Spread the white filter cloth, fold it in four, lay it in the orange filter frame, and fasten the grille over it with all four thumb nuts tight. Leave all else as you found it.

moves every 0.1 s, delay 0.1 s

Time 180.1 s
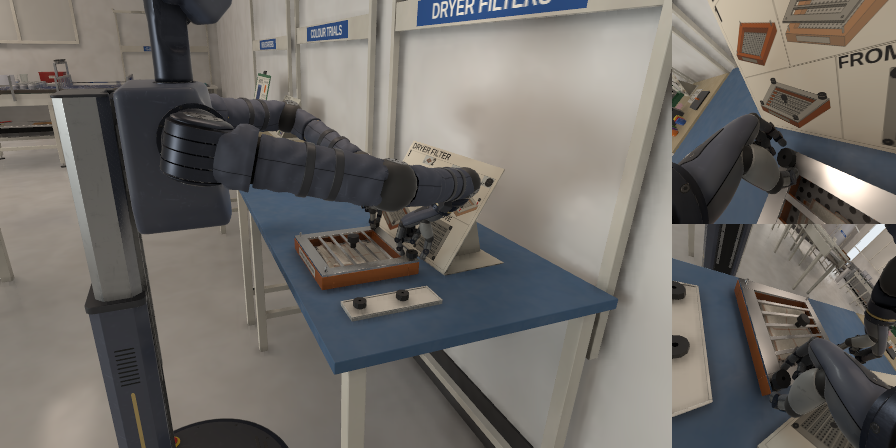C521 R549616508499600501406498535023t515521624i515573625m506543574r490540566l478539559e524552442 L531615562501600500472500404023t515479624i515426625m506456574r490460566l478461559e465541591

R501498500498467498500 L500499500500467501500
R500498500498480498500 L499500500500481501500
hold
R501499499499499499500 L500500498500499500500
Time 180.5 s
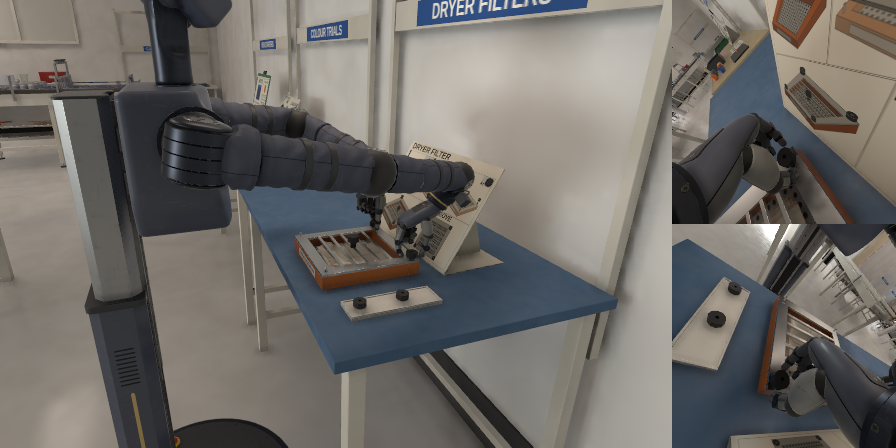C521 R549615508499600501400499495023t515521624i515573625m506543574r490540566l478539559e518551462 L531615562500600500512500401023t515479624i515426625m506456574r490460566l478461559e472546583

hold
hold
hold
hold
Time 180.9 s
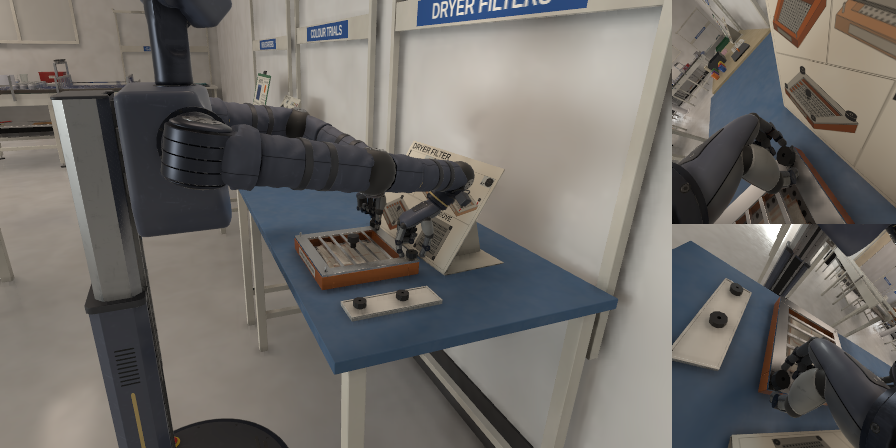C521 R549615508499600500400499495023t515521624i515573625m506543574r490540566l478539559e518551463 L531615562500600500513500401023t515479624i515426625m506456574r490460566l478461559e472546583

Rt500505500i500495500 L499499500500501500500t500496500i500504500
R500500500500501500500 L500499500500502500500
R500500500500502500500i500495500 L500500500500502500500t500496500i500505500
R500500500500503500500t500504500i500495500 L500500500500502500500t500497500i500505500
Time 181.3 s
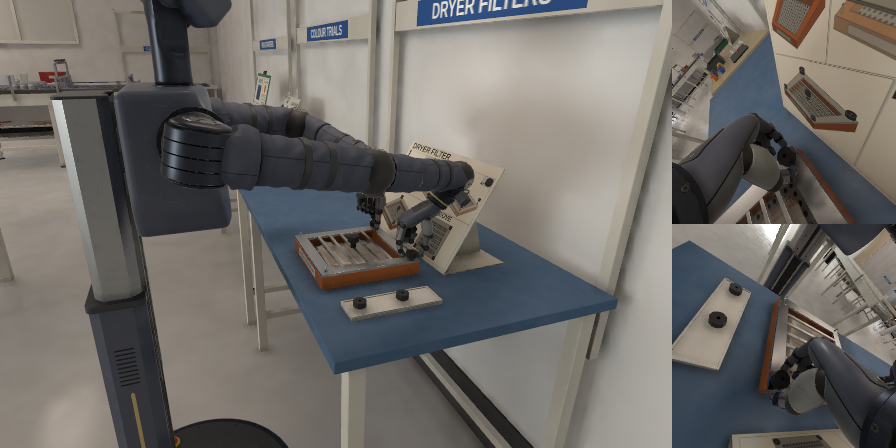C521 R549615508500600500400500496017t515525624i515569625m506543574r490540566l478539559e518551463 L531615562500600500511500401018t515476624i515429625m506456574r490460566l478461559e472546583

Rt500504500i500495500 L500500500500502500500t500497500i500505500
R500500499500504500500t500501500i500498500 L500500500500504500500t500497500i500505500
R500500499500514500500t501513496i502485495m500500499r500500499l501500499e510498478 L500500500500514500500t500501500i500502500
R500500500500526500500t503526491i504474490m500500497r500500497l501500497 L500500500500525500500t501485496i503517495m500500499r500500498l501500499
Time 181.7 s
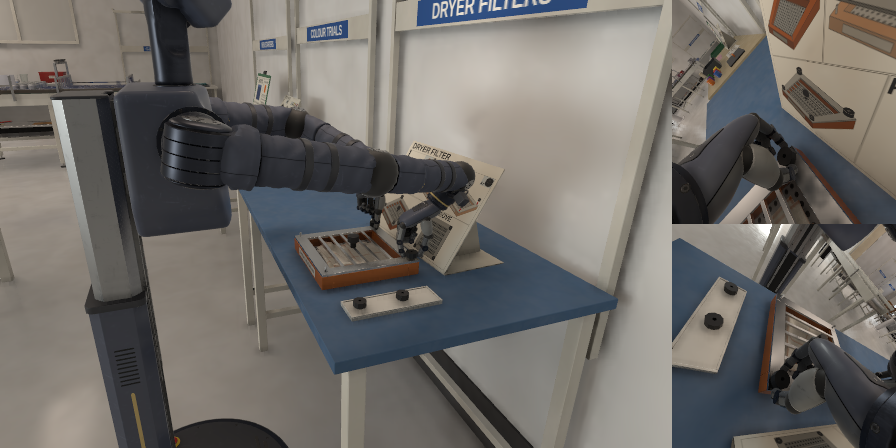C521 R549615508500600500400500503015t515526625i515568626m506543574r490540566l478539559e519551461 L531615562500600500504500400015t515474624i515432626m506456574r490460566l478461559e471545584

R501500499500537500500t504530488i505470487 L500500500500537500500t502470489i505530488m500500497r500500497l501500497e482489521
R500500499501546500500t505531487i506469486m500500497r500500497 L499500500500546500500t503464485i506533484
R500499499501549499500m500500497r500500497l500500498e511501434 L499499500500549500500t503464485i505533484m500500497r500500497e472486529
R500499499501550500500m500500497l500500498 L499499500500549500500t503465485i504532484m500500497r500500497l500500498
